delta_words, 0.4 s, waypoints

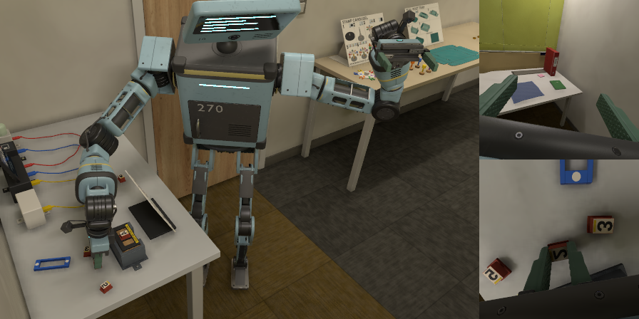R -379 974 798, -15 99 -7, -39 1 92, 23. L 466 382 979, 3 7 -100, -100 5 -2, 110. Camera 994, 3 58 81, 100 -5 0

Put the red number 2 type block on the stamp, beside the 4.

R up 16 cw 1 close 22 L right 0 tipaway 0
